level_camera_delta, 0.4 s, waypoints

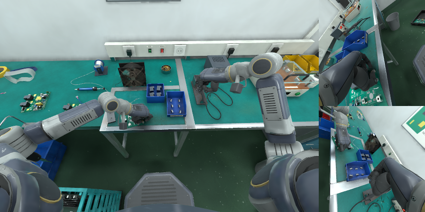R 185 412 378, -11 99 8, -78 -14 61, 0, tips 21 44 80, 17 46 124, 6 43 74, -10 40 66, -22 39 60. L -86 593 319, 0 100 0, -94 0 -35, 6, tips 17 -32 106, 18 -62 108, 6 -43 74, -10 -41 66, -22 -40 58. Base. Head -2 54. Camera 605, 0 81 58, 100 0 0

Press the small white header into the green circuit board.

R500500500t500500500i499502500m500500500r500500501l500500501 L494469506500500500494t500495500i501506500m500500499r500500500l501501501 B500500500
